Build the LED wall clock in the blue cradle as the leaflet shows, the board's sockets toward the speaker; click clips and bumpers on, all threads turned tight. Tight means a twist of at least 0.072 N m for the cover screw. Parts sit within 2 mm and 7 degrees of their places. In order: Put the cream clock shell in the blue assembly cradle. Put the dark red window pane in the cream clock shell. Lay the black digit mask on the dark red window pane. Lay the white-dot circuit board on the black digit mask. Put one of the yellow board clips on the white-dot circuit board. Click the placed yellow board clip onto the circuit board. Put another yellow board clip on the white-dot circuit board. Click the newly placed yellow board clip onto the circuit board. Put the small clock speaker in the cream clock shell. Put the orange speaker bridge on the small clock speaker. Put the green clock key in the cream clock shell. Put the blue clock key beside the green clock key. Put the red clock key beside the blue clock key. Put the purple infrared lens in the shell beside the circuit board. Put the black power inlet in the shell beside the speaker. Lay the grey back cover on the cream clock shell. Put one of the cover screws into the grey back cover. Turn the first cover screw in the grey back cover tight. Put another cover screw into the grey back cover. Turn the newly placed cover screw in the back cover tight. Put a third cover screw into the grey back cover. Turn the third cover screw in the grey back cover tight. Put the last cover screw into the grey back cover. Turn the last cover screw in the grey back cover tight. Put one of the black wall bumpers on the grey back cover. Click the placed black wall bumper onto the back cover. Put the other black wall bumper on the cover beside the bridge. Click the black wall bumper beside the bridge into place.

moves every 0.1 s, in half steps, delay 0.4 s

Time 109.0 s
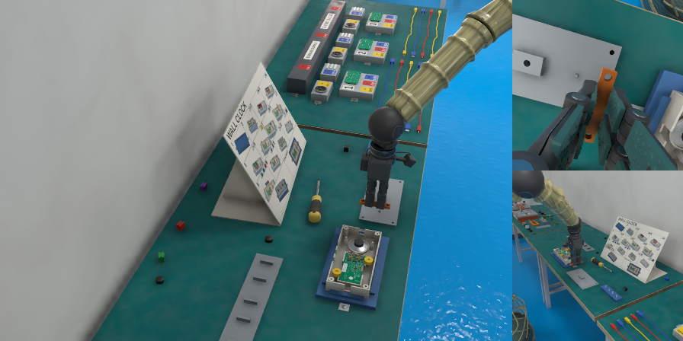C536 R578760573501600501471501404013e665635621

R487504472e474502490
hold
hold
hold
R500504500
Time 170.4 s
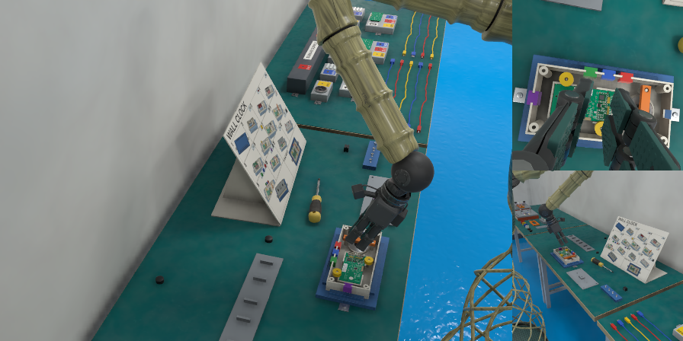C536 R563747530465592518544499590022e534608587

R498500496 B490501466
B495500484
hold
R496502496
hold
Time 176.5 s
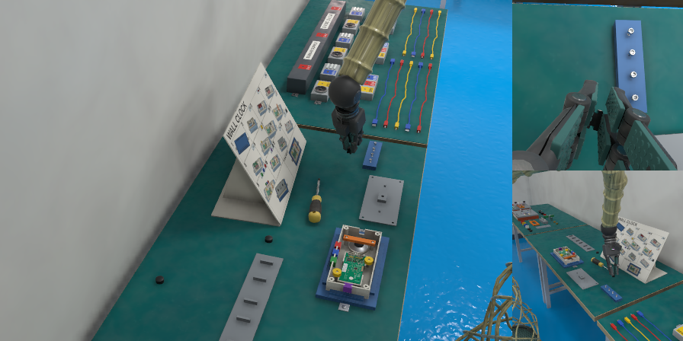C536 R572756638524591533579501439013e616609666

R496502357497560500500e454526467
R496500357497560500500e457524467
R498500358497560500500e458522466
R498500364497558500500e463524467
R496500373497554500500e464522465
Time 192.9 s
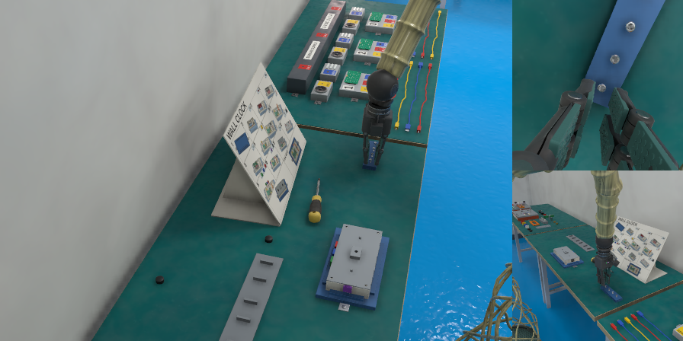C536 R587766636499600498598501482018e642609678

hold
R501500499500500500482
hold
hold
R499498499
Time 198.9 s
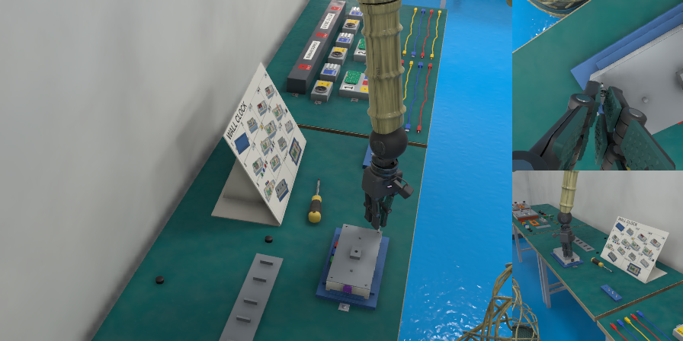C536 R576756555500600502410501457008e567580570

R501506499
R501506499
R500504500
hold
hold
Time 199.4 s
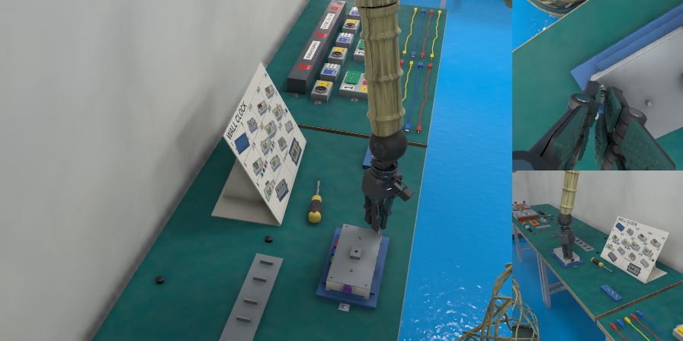C536 R576758556500600502410501457008e566582571

hold
R500506500
R500512500
R500516500
R500520500
hold
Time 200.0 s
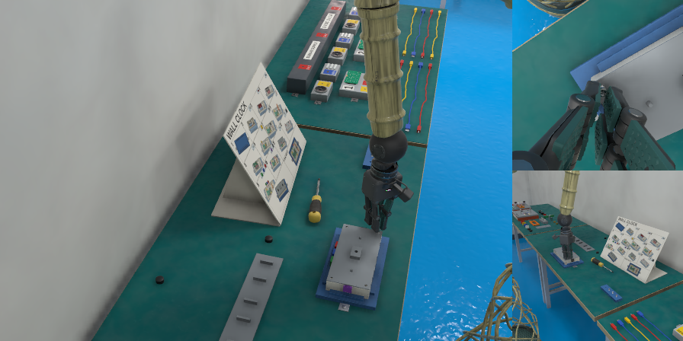C536 R576759556500600502410500457008e565583572

hold
R506520500503540500500
R510520501503580500500
R513520501503598500500e501544598
R514520499503606500500e508558623
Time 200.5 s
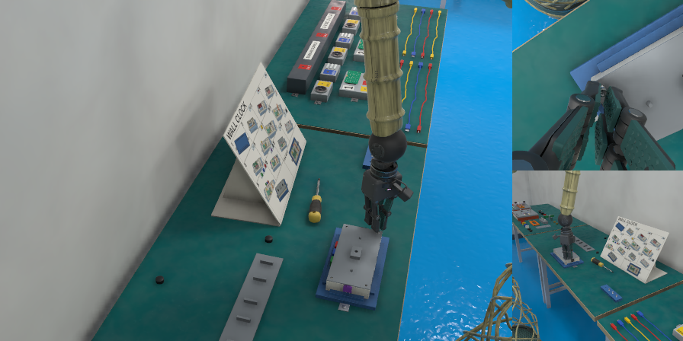C536 R576759556500600501410500457008e565583573

R512520495503612500500e513566627
R511522494501612499500
R508522491501610499500
R508522488501612499500e525586610
R504522487500612497500e527588599
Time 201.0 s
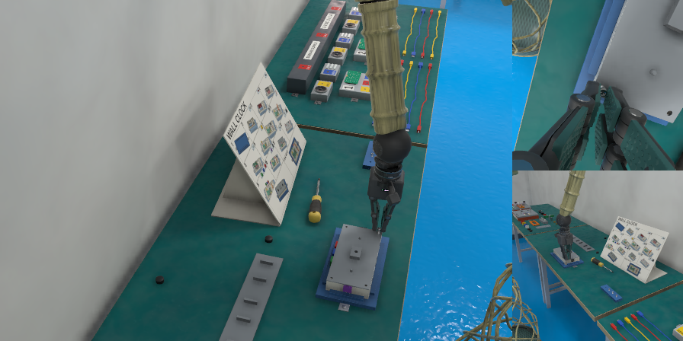C536 R580759555501600502405500532008e567587592

R502522489500612497500e528588586
R501522487500610497500e527586575
R498522487500612497500e528584568
R494522489498612496500e527580557
R491522492497612497500e528578549
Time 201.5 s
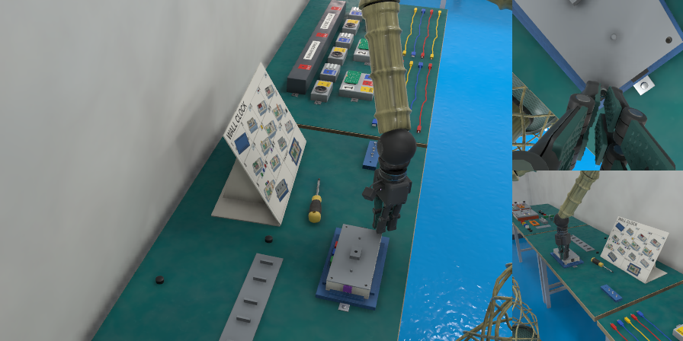C536 R582759552501600501479500598008e575604623

R490522494497610497500e530578545
R487522496497610497500e534580546
R484522499497612497500e534576543
R485522502499612499500
R486522506497610500500e536570535
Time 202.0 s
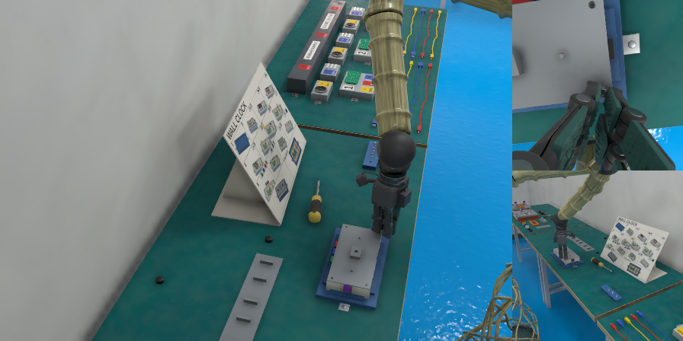C536 R580759548500600500573500568008e583622640

R486522509497610500500e539570535
R488522511497610500500e537566530
R488520511499610501500e536564526
R488514511499610501500e537558525
R489512512497610503500e540554525
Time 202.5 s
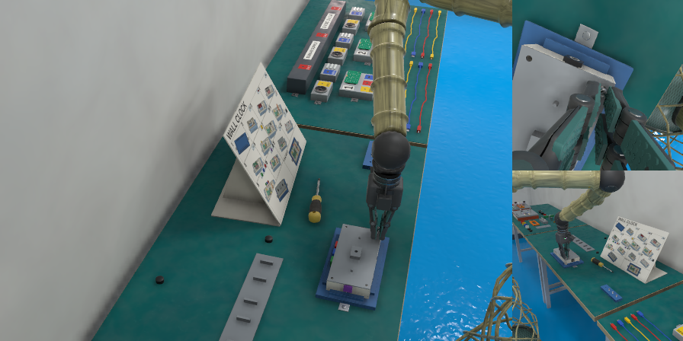C536 R577759548500600499596500473008e592637649

R491510513499610504500e540554522
R494510516500612503500e538550520
R495510517500612503500e536546516
R498510517503610503500e535546515
R502510515503610503500e535548512
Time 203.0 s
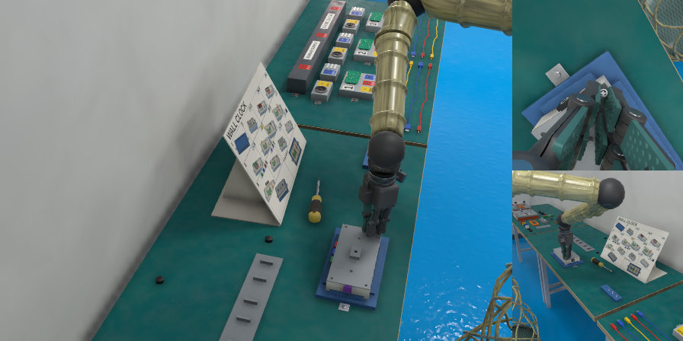C536 R575761551500600500527500404008e601651657

R506510514503610503500e535546512
R508510512503604503500e532542510
R508510509503592503500e527536508
R503510508501556501500e517524502
R500510506503520500500
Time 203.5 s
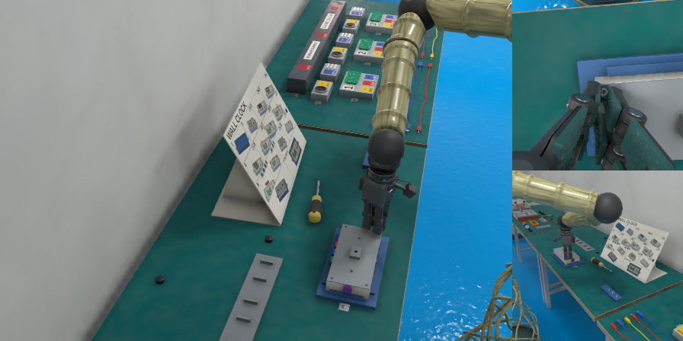C536 R576761554500600501431500428008e611663662

hold
hold
hold
R497510503503500500510
R499510501503500500509
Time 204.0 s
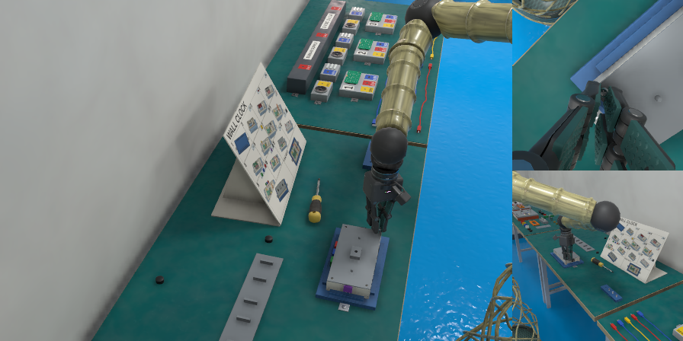C536 R577761555500600501404500473007e617670664

hold
hold
R497500497501480501500
R490498496500442500500e481478494
R484496494501412499500e471466493
R485496490500398500500e467460489
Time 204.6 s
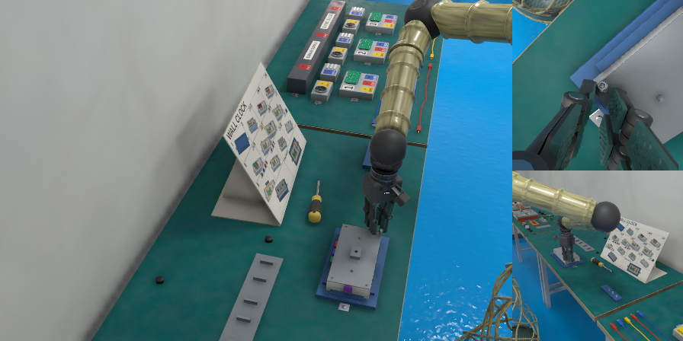C536 R577762556500600502404500473016e617670664

R489498488500394500500e467462486
R492500485500392500500e464460484
R496500483500390500500e462460480
R499498483501388499500e463460481
R503498481501388499500e462460477
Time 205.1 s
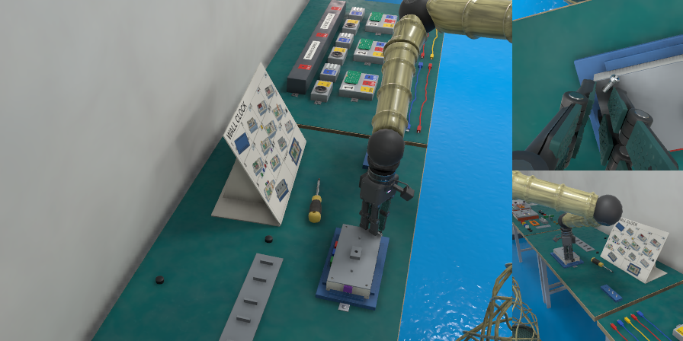C536 R575761555499600501435500424017e611664662

R505500483500388500500e463454478
R509500484500388500500e466456478
R512498487500390500500e467454476
R514500491501390499500e467452476
R515500495501388499500e467448474
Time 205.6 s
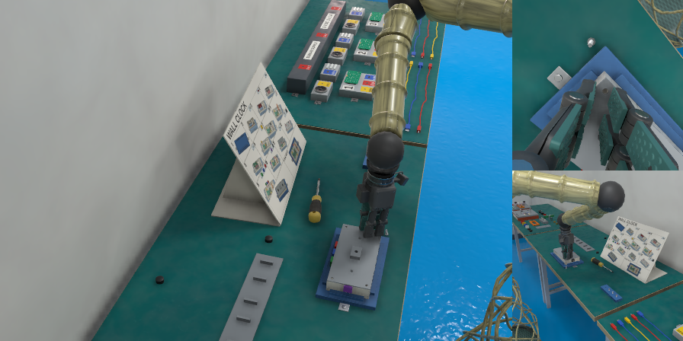C536 R574761551498600500532500405017e601653657

R517500496501388499500
R515498498500390500500e470446471
R514498502500390500500e474448472
R515500508500388500500e472444465
R513500509501388499500e469440459
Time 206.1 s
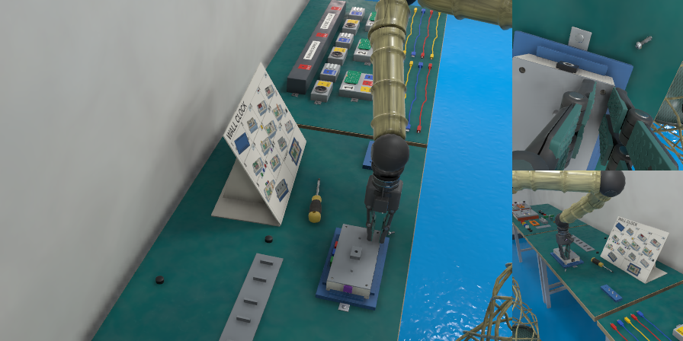C536 R577761548500600498598500481017e592640650

R509498511501390499500e469436454
R508498512501390499500e469434448
R505498515501388499500e468432442
R499500516500388500500e466428433
R497500516500388500500e466430421
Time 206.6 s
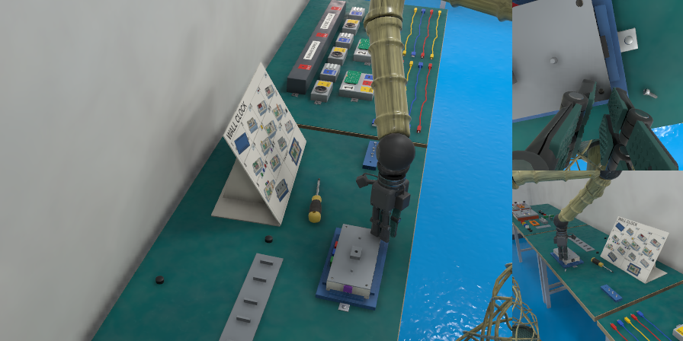C536 R581761549501600499565500576017e584624641

R494500513501388499500e465432410
R491498510501390499500e466434400
R489500509500392500500
R488502508500398500500
R490502505503422500484
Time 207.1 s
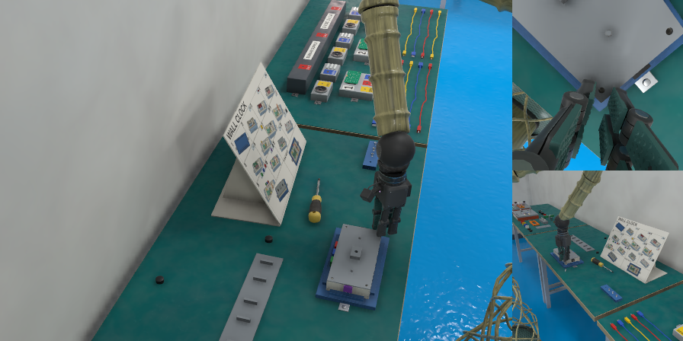C536 R582761553502600501466500594017e575606624

R496500502501462499500e490484457
R500500500500490500500
hold
R503500500500520500500
R508500494500556500500
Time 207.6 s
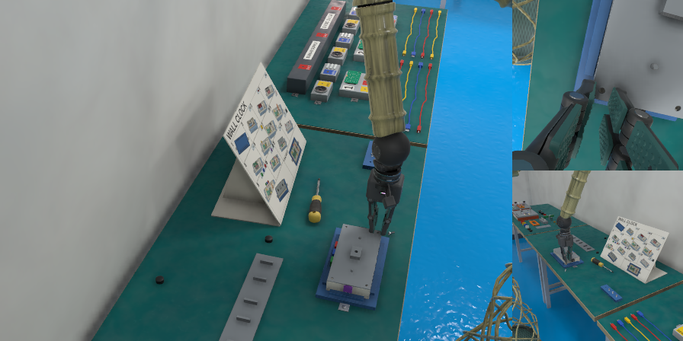C536 R579762556501600502406500533016e567591596

R511500491500586500500
R512500492500602500500
R511500491500608500500e535566609
R509500487500610500500e537570603
R505500486499610501500e539574591
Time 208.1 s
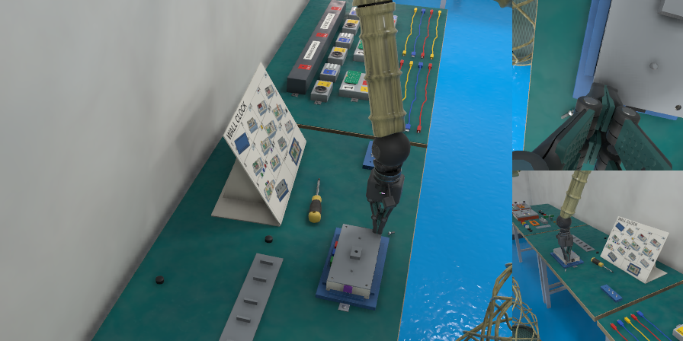C536 R580762555501600502409500542000e569594602

R502500483499610501500e535572574
R498502485500610500500e532568563
R494502486500610500500e531568555
R491500486499610501500e534566552
R489500488499610501500e534564546
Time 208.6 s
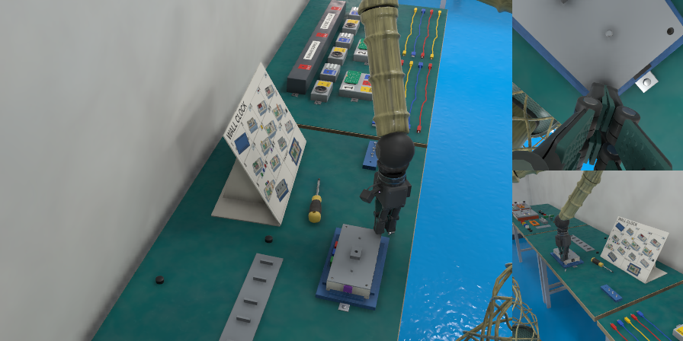C536 R582761552503600501487500599000e577611629

R488500489500608500500e531560541
R485500492500608500500
R486500495500610500500e530554532
R484502499500610500500e533556532
R486502504501610501500e533556529
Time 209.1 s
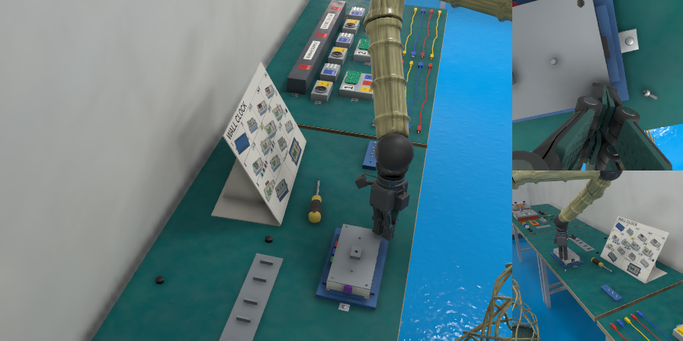C536 R580762549502600499579500562000e586629643

R486500506501610501500e533552526
R488500508499610501500e536548526
R488500511499610501500e534544522
R492500515501610501500e534544522
R497500516501610501500e535544521
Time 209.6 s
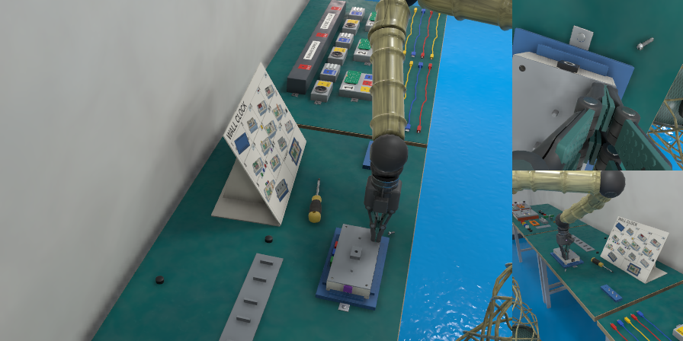C536 R576762548500600499593499464000e594644652

R499500516500610500500e537542519
R501500514499610501500e537538519
R505502515500610503500e538540518
R509500514500608500500e538542515
R511500512500608500500e536540513
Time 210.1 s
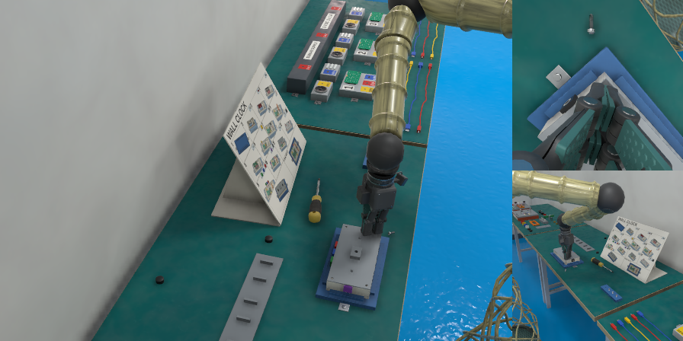C536 R574761551499600500516501401000e604656658

R513500509500610500500e533538511
R513500506501608501500e532536510
R514500502501600501500e529536507
R513500501500578500500e523528504
R506502500500540500500
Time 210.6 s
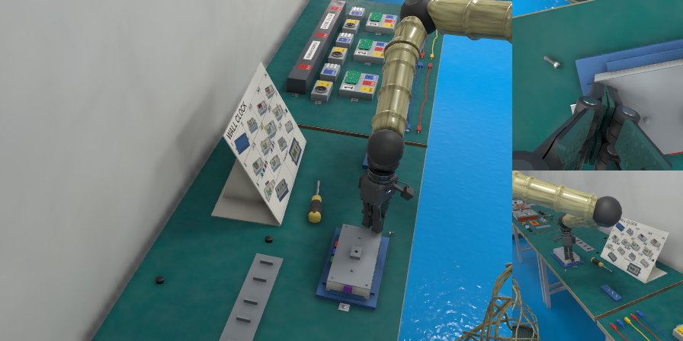C536 R575762555499600502423501436000e614667663

hold
hold
hold
hold
R500500500500500500516
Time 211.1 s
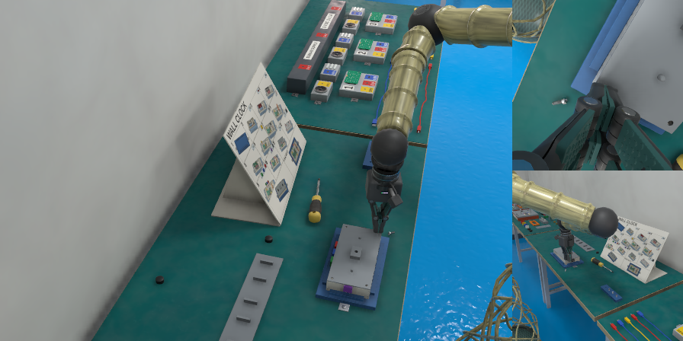C536 R578762556501600502400501507000e620675664

hold
hold
hold
hold
hold
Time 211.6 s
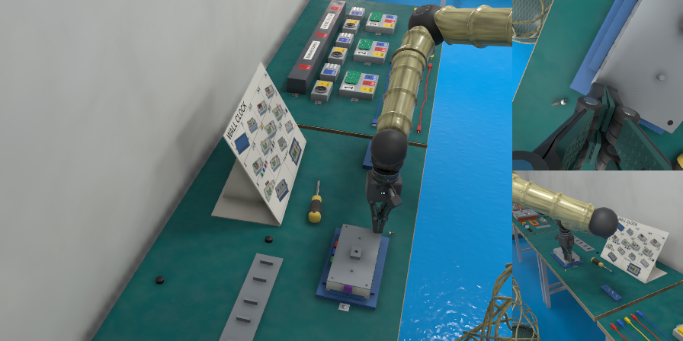C536 R578762556501600502400501507003e620675664

hold
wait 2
R500500500500492500500
R496500499500460500500
R489500498500424500500e477474493
R484500494500404500500e471466493
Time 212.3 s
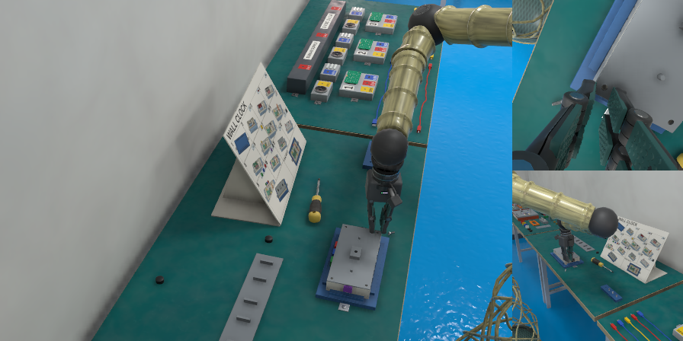C536 R578761556501600502400500507016e620675664

R485500490500394500500e467464489
R487500488501390499500e462462488
R489500488501390499500e462462485
R492500485500390500500e464462484
R496500483500390500500e464460484
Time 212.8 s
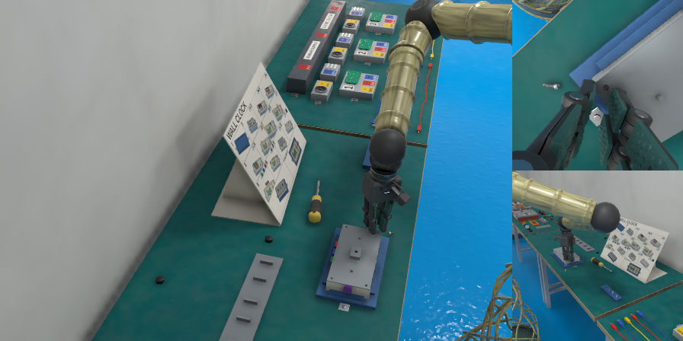C536 R576761556499600502408500460016e616669663

R499500483500390500500e463460481
R502500483500390500500e465460479
R506500484500390500500e465460477
R509500484500390500500e465458477
R512500487501390499500e466458478
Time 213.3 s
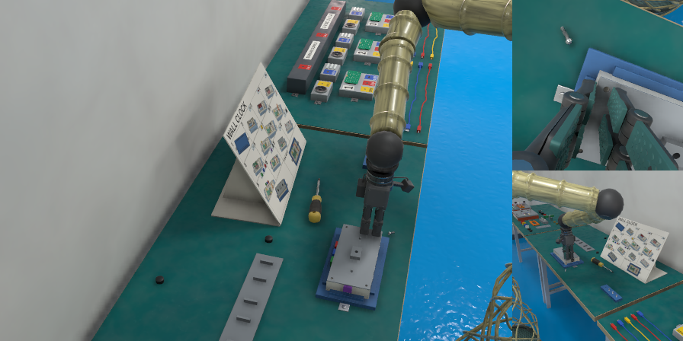C536 R573762553498600501478500403016e606659659

R514500491501390499500e467456476
R514500494500392500500e470450479
R515500495500392500500e469448475
R515500498500390500500e467444471
R516500501500390500500
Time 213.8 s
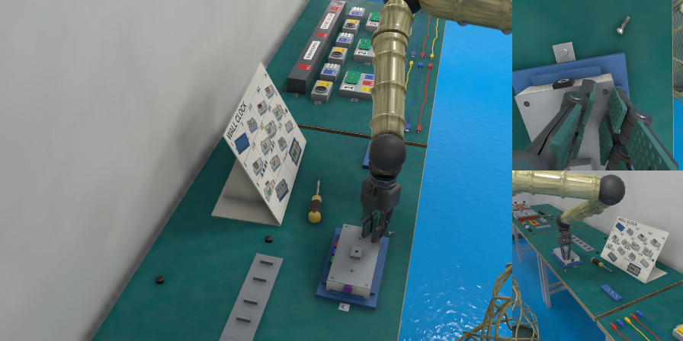C536 R575762548499600499580500439016e597647654

R514500505501390499500e471446469
R513500509501390499500e472446465
R511500512500390500500e472438462
R508498512500390500500e472438456
R505498512501390499500e469434448
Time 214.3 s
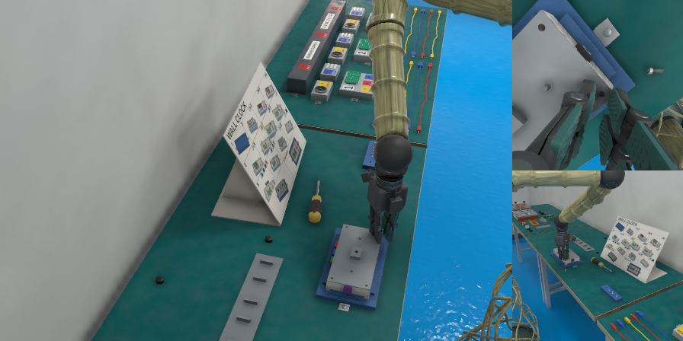C536 R579762548500600498596500528016e588633646

R501500514501390499500e465430437
R498500514501390499500e466432430
R495498514501392499500e467434423
R494500513500392500500
R491500510500392500500
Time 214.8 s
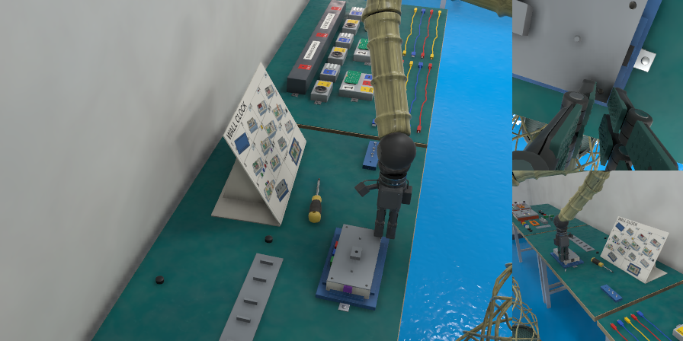C536 R582762551502600500515500599016e580617634

R488502508501396499500e465440389
R488502505501410499484
R493504502500446500500
hold
R499500501500498500500
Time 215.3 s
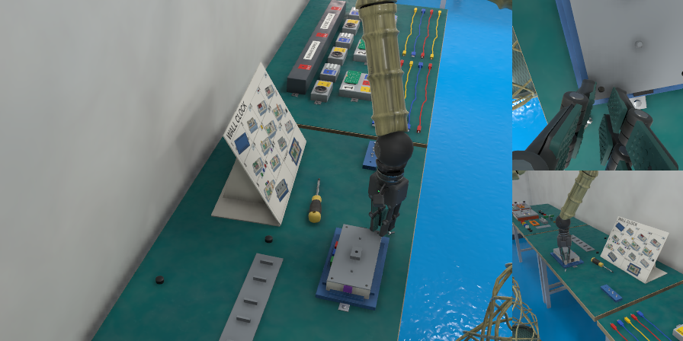C536 R581762555501600501423500564016e571598612

R500500500500506500500
R505500497501540501500
R511500494500576500500
R514500494500598500500e528556600
R512500492500606500500e534566606
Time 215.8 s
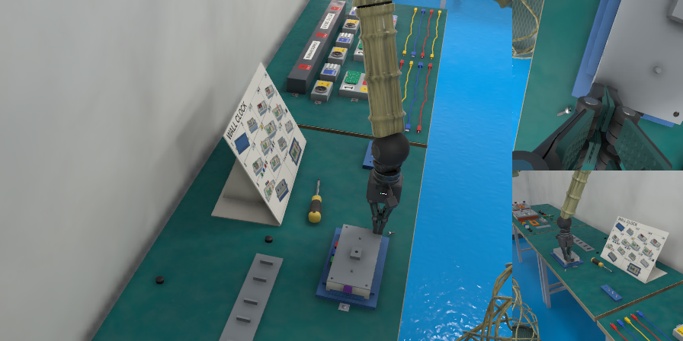C536 R579762556501600502403500525000e568592599

R509500487500610500500e537572600
R505500483500610500500e536572589
R502500483500610500500e534568573
R501502484499610501500e535570566
R498502485499610501500e536572562
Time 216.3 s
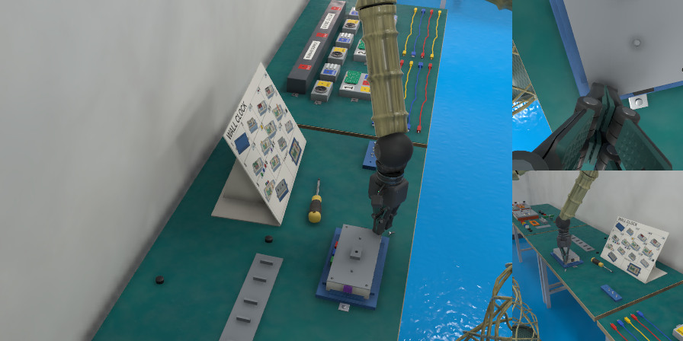C536 R581762555502600502441500581000e573603619

R494500486499610501500e534566552
R489500488500610500500e532564545
R487500488500608500500
R487502491500608500500
R486502495499610501500e533560532
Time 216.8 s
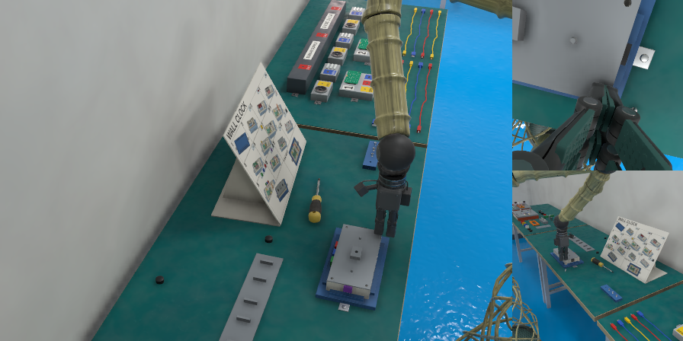C536 R582762550502600500541499591000e583623639

R484500499499610501500e537562533
R485502502500610500500e533556529
R485500505500610500500e533554524
R486500506501610501500e534552525
R488502511501610501500e533544524
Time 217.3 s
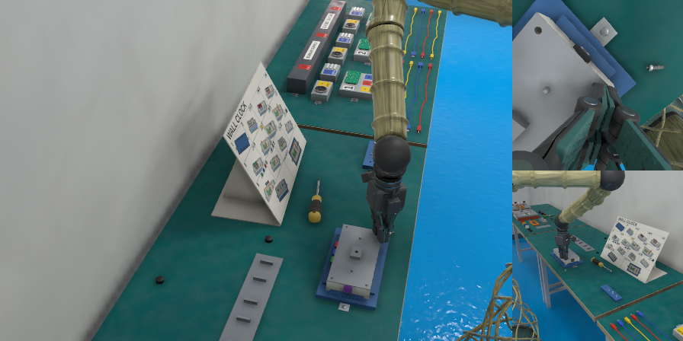C536 R579762548501600499597499522000e591638649

R492502515499610501500e534542519
R495500514499610501500e538542523
R498500514500610500500e537544519
R502502515500610500500e535542515
R504502517501610501500e538542518
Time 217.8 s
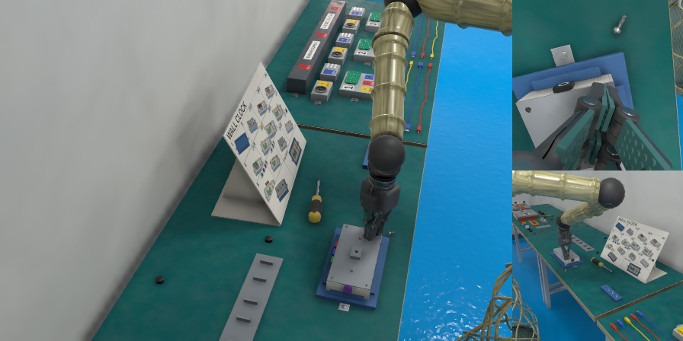C536 R575762549499600499568500427000e600652655

R506500514501608501500e536540516
R511502512499610501500e536536513
R513502509499610501500e536538511
R515502508501608501500e535540509
R514502505501602501500e530538505
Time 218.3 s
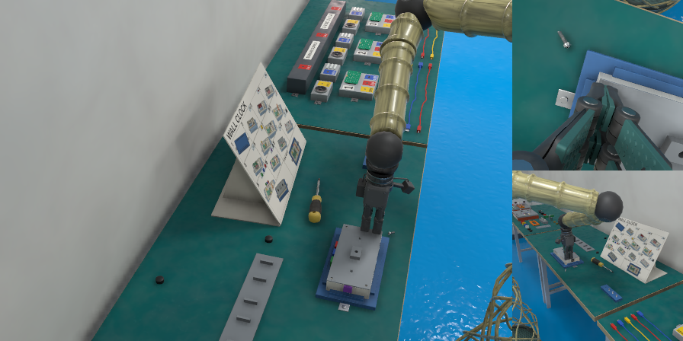C536 R574762554499600501462501408000e610663661

R513502501500590500500e526534504
R507502501500556500500
hold
hold
hold
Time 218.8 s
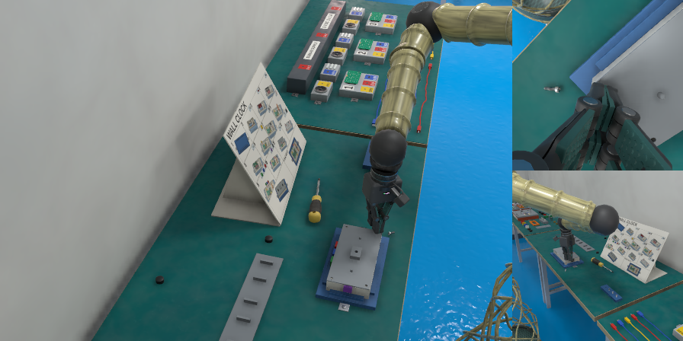C536 R577762556500600502401500483000e619674664

R499500499500500500510
hold
hold
hold
hold
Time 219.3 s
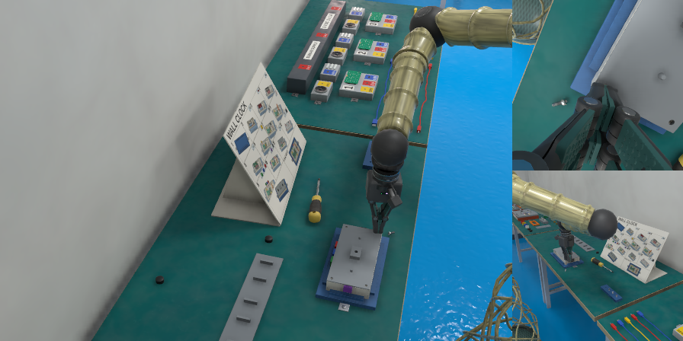C536 R578762556501600502400500508000e621676664

hold
hold
hold
hold
hold
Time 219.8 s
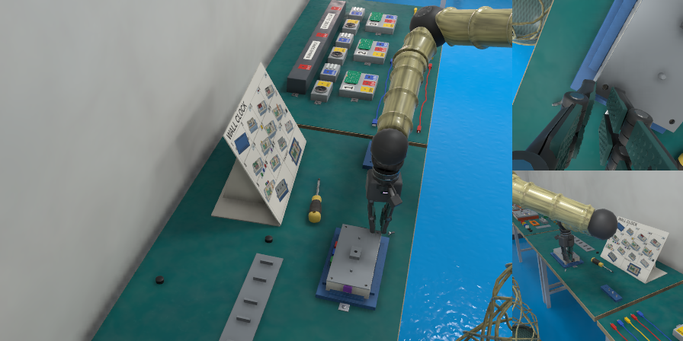C536 R578762556501600502400500508016e621676664

hold
R499504499501492501500
R494502498501460501500
R489500498501424499500e476474494
R484500494501402499500e470468492
R484500491501392499500e465464491
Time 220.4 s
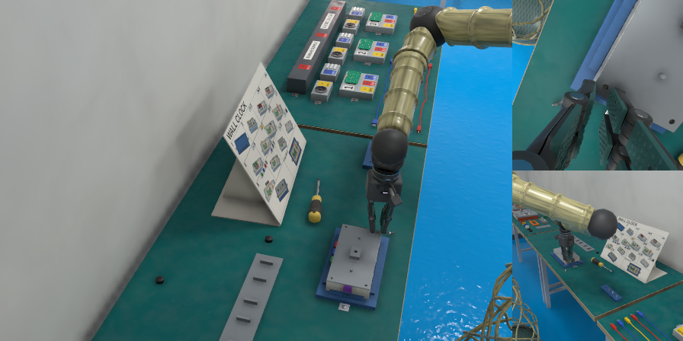C536 R578762556500600502400500508016e621676664

R487500488500390500500e464460489
R491500486500390500500e464460487
R492500485501390499500e462462485
R495500482501390499500e461460484
R499500483500390500500e465458485
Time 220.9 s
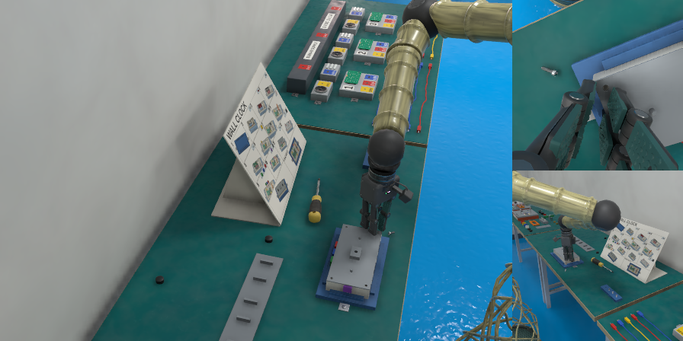C536 R575761555499600502424500435016e615669663

R502500483500390500500e465458482
R506500484501390499500e465462479
R508500485501390499500e465458479
R510500485500390500500e468458479
R513500488500390500500e467456476
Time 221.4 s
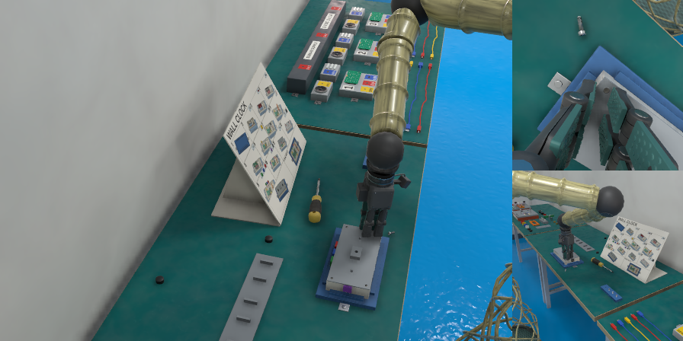C536 R573761551498600500508500400016e605658659

R515500492500390500500e469452478
R514500496500390500500e469448475
R516500501501390499500e470446476
R516500503501390499500e469448472
R514500505500392500500e471444469
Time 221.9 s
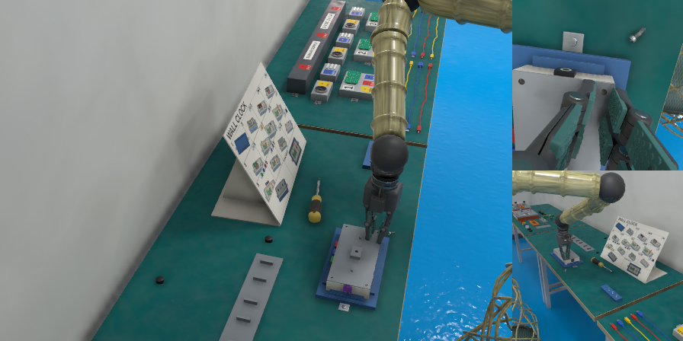C536 R576762548499600498594500466016e596647653

R513500506499390499500e471440466
R512498511501390499500e471438463
R508500512501390499500e469440456
R505500512500390500500e469436451
R502500515500390500500e468434442
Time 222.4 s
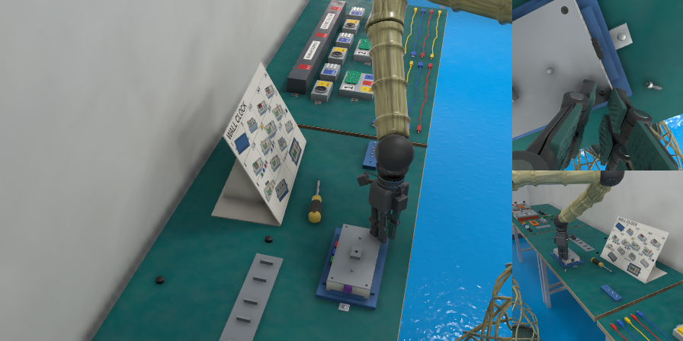C536 R581762549501600499577500563016e588632645

R499498516501390499500e468432437
R495498514501392499500e466432424
R491500513500392500500e465432416
R488500511500390500500e465434404
R488502508501396499500e466442400
